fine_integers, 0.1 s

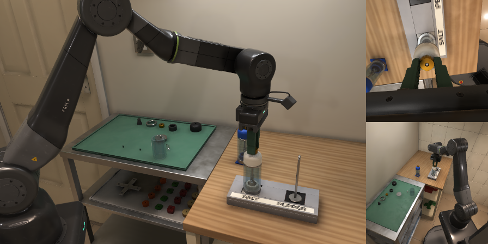R 660 37 170, 0 0 -100, -62 -78 0, 23. Base. Camera 364 -651 603, 14 89 -43, 98 -19 -7
65987,3653,17010,29602,-10373,-1,2326,0,0,0

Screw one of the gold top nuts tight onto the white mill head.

65903,3643,16738,27210,-15591,-26,0,-15,-3,-2
